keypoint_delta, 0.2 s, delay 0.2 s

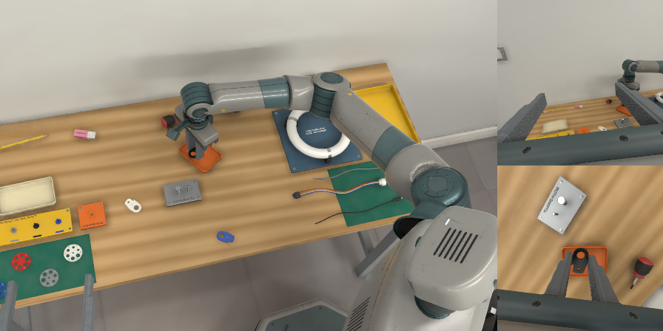R -10 1400 747, 0 100 0, -64 0 77, 29. L -260 1051 265, -8 14 99, 99 -9 9, 128. Camera 2284, 9 89 45, 100 -10 0

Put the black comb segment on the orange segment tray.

R511542530483500526516500478 L500500500500500501500500501
